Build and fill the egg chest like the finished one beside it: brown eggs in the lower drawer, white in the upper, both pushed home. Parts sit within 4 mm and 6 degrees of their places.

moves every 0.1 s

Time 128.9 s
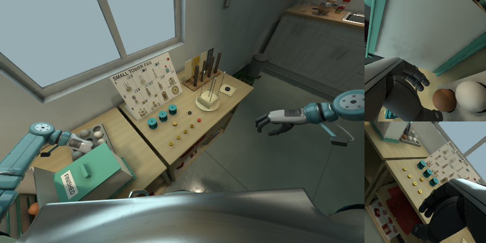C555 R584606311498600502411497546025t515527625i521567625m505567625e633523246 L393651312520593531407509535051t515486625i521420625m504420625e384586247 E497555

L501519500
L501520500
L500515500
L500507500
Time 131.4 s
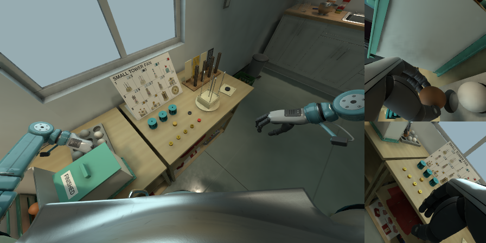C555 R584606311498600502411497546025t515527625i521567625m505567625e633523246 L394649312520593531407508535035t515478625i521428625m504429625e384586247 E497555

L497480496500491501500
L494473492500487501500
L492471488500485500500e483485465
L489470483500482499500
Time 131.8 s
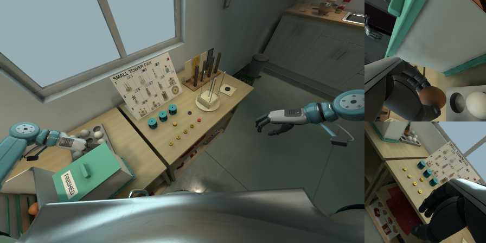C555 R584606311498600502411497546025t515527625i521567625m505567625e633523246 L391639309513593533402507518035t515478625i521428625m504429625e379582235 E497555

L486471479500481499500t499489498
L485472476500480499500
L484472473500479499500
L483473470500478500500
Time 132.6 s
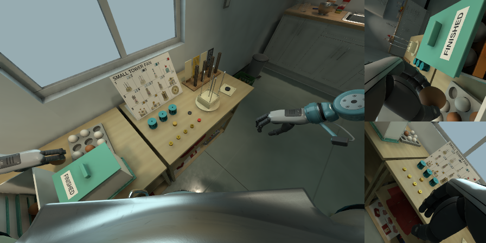C555 R584606311497600502411497546025t515527625i521567625m505567625e633523246 L377615285491593535411508455035t514478625i521429625m504429625e383574195 E497555

L485479467500478500500
L488483470500480500500e530509473
L490488472500482501500e531513479
L491494473500483500500e529510481
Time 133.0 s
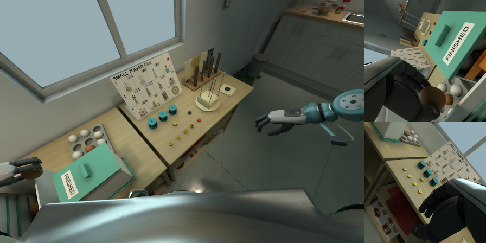C555 R584607311498600502411497546025t515527625i521567625m505567625e633523246 L371608272481593531428508431035t514478625i521429625m504429625e395577183 E497555

L492499473500483500500e530511484
L493505474500483500500e533516488
L495511475500483500500e534514490
L496518475500483500500
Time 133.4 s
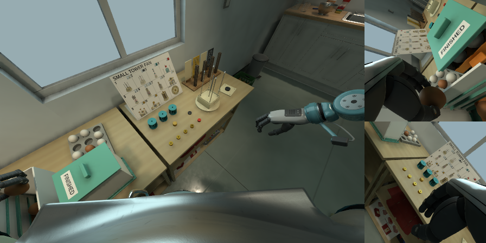C555 R584606311498600502411497546025t515527625i521567625m505567625e633523246 L367610260473593526448509415035t514478625i521429625m504429625e409582176 E497555

L497523475500483500500
L497527475499483500500
L497529475499482500500
L498532476500481500500e537505495
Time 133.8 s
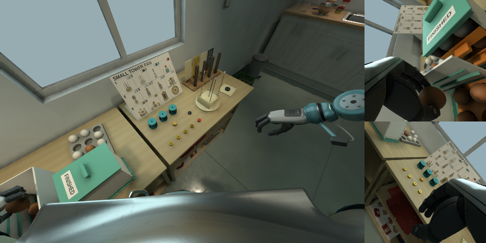C555 R584606311498600502411497546025t515527625i521567625m505567625e633523246 L366621249468593517472508404035t514478625i521429625m504429625e424586173 E497555

L499533477500480500500
L499533480500481500500
L499531484500483501500e526507504
L499527490500487501500e515501500
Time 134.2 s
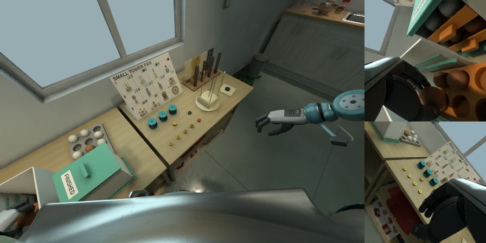C555 R584606311498600502411497546025t515527625i521567625m505567625e633523246 L365635241464593509499509400035t514478625i521429625m504429625e438589173 E497555

L499523494499490500500t502489498i500507499e506497497
L500521497e498495496
L500520499500498500500e494495495
L500513500e495497497
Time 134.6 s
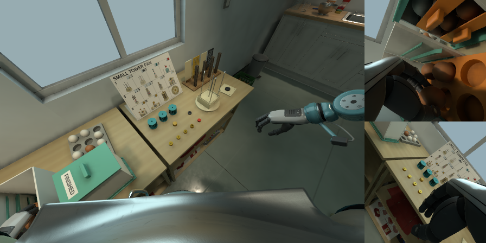C555 R584606311498600502411497546025t515527625i521567625m505567625e633523246 L365644239464593505508508401035t515478625i521428625m504429625e438587172 E497555

hold
hold
hold
L500503500
L499507500
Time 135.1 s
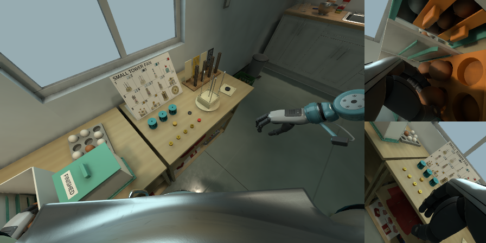C555 R584606311498600502411497546025t515527625i521567625m505567625e633523246 L365646239463593505508508401035t515478625i521428625m504429625e438587172 E497555

L499507500
L500504501t500491498i500505499m500503499
Lt500497500i500502500m500501500
Lt500501500i500499500m500499500
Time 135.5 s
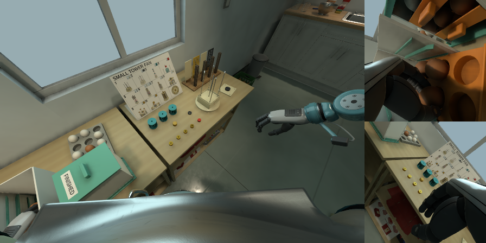C555 R584606311498600502411497546025t515527625i521567625m505567625e633523246 L365648239463593505508508401035t515479625i521428625m504429625e438588172 E497555

Lt500501500i500499500
Lt500502500i500498500m500498500
Lt500502500i500497500m500497500
Lt500503500i500496500m500496500
Li500498500
hold
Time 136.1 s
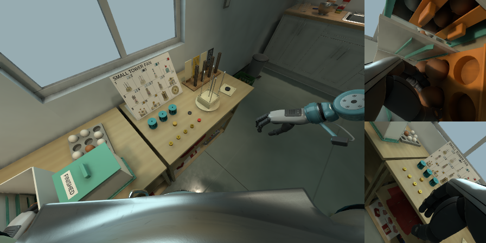C555 R584606311498600502411497546025t515527625i521567625m505567625e633523246 L365648239464593505508508401045t515483625i521424626m504424626e438587172 E497555

hold
hold
Lt500499500
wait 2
L500489500
L500478501
L502476503500503500500
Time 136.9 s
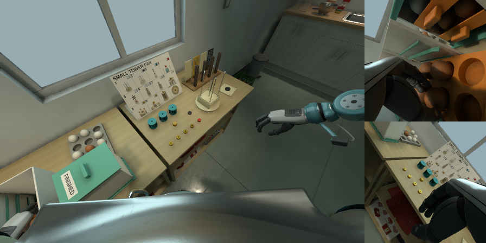C555 R584606311498600502411497546025t515527625i521567625m505567625e633523246 L365644239463593505508508401044t515482625i521424626m504423626e438586171 E497555

L502478505499507499500
L502476509499512499500
L502474512499515499500
L500472514499517499500
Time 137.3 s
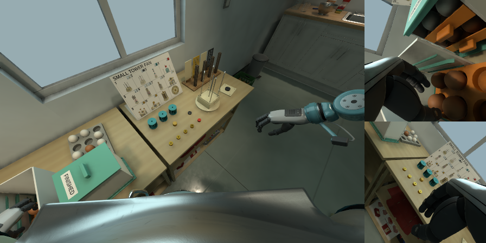C555 R584606311498600502411497546025t515527625i521567625m505567625e633523246 L366633242465593509493507400044t515482625i521424626m504423626e430580167 E497555

L498472515499517498500e469489499
L497474516500517498500e472499507
L496476517500517499500e475508514
L496478517499517499500e474511517
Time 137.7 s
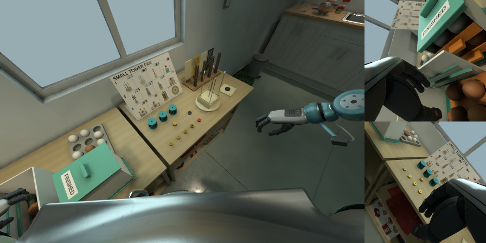C555 R584606311498600502411497546025t515527625i521567625m505567625e633523246 L365622250470594516468506405044t515482625i521424626m504423626e418579170 E497555

L498481518499517499500e473510519
L499485519499517499500e472508520
L499488520499518500500e471502519
L500492521499518500500
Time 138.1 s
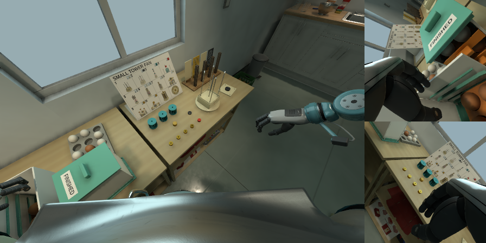C555 R584606311498600502411497546025t515527625i521567625m505567625e633523246 L364615258476595522445505417044t515482625i521424626m504423626e406582178 E497555

L502495522499518500500
L504498523499519499500
L504498525499520499500
L505499525499521500500
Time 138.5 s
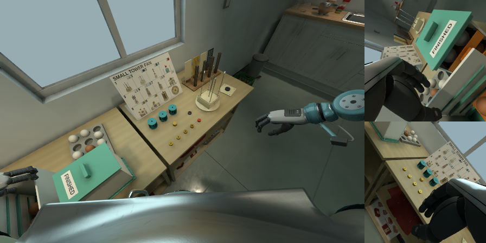C555 R584607311498600502411497546025t515527625i521567625m505567625e633523246 L366614268484595526424505436044t515482625i521424626m504423626e393579186 E497555

L506500525499522500500
L507502524499521500500
L507504523499519501500
L507508522499517501500
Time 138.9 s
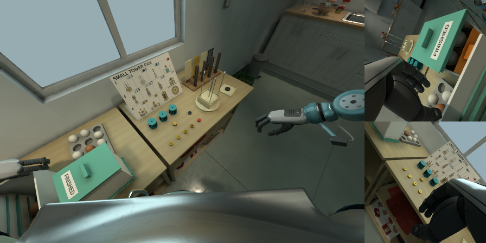C555 R584607311498600502411497546025t515527625i521567625m505567625e633523246 L369614277491596528409503459044t515482625i521424626m504423626e383576198 E497555

L506512521498517500500
L504518521498517500500
L502523520499517500500t500502500i500498500m500498500
L501528517500517501500t500504500i500496500m500496500
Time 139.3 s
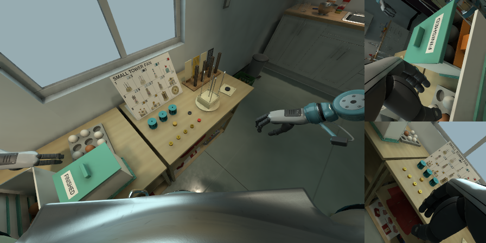C555 R584606311498600502411497546025t515527625i521567625m505567625e633523246 L372622287499596527401502486044t515483625i521423626m504423626e376573211 E497555

L499532515500516501500
L497534512499516501500
L496535509499516502500
L495536507499516502500
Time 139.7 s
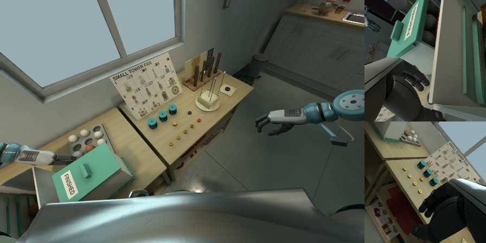C555 R584606311498600502411497546025t515527625i521567625m505567625e633523246 L371636292503597526401501510051t515486625i521420626m504420626e374575225 E497555

L495536506499516501500
L496530505499514501500
L498521503499510501500
L499511501499506501500
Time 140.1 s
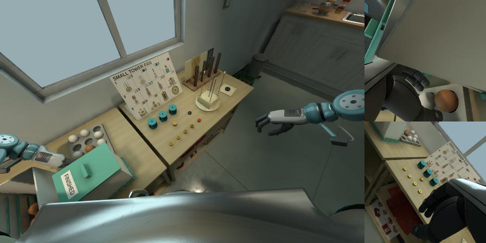C555 R584607311498600502411497546025t515527625i521567625m505567625e633523246 L369648294507597524404500529051t515486625i521420626m504420626e377579238 E497555

hold
hold
hold
L500508500
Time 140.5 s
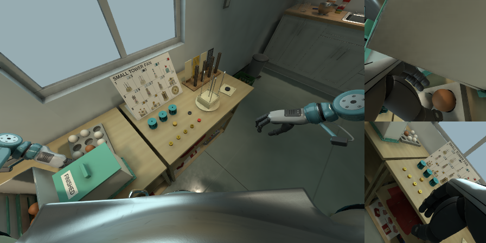C555 R584607311498600502411497546025t515527625i521567625m505567625e633523246 L369650294508597523405500532051t515486625i521420626m504420626e377580239 E497555

L500517500
L501521500
L500518500
L500511500
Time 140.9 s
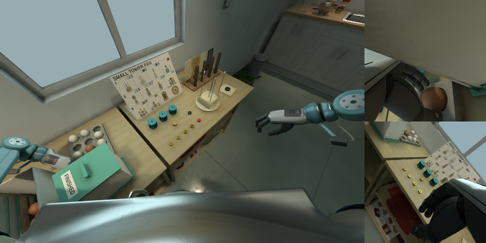C555 R584607311498600502411497546025t515527625i521567625m505567625e633523246 L369657294508597523405500532051t515486625i521420626m504420626e380582243 E497555

hold
hold
L500500500t500496500i500503500m500503500
Lt500494500i500505500m500505500
Lt500494500i500505500m500506500
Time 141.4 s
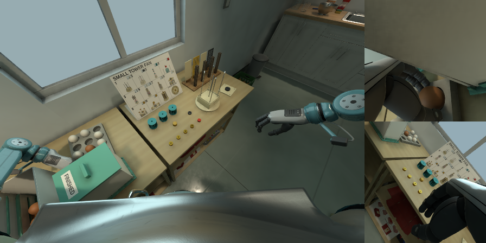C555 R584606311498600502411497546025t515527625i521567625m505567625e633523246 L369658294507597523405500532048t515484625i521421626m504421626e381583243 E497555

Lt500495500i500505500m500506500
Lt500495500i500506500m500506500
Lt500495500i500506500m500506500
Lt500500499i500501500m500506500
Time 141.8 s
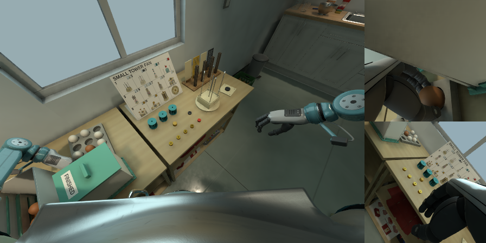C555 R584607311498600502411497546025t515527625i521567625m505567625e633523246 L369658294507597523405500532036t515479625i521428626m504429626e381583243 E497555

Lt501496499i500503499m500501499
Lt501491498i500505499m501501499
Lt501489498
L500498500
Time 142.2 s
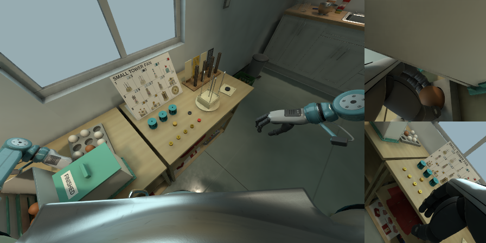C555 R584607311498600502411497546025t515527625i521567625m505567625e633523246 L369658294507597523405500532035t515479624i522428626m504429625e381583243 E497555

L500491500t500491499i499506499m500502499
L500483500t500492499
L500479500m500503499
L500481500
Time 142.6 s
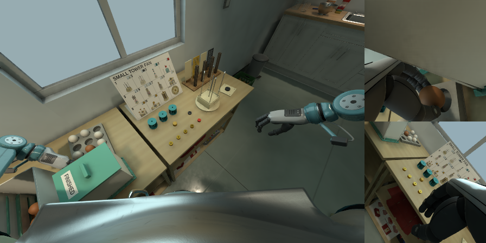C555 R584606311498600502411497546025t515527625i521567625m505567625e633523246 L369653294507597523405500532035t515478624i521428626m504429625e378581240 E497555

L500488500t500490498i500507498
Lt500489498i500508498m500503499
hold
hold
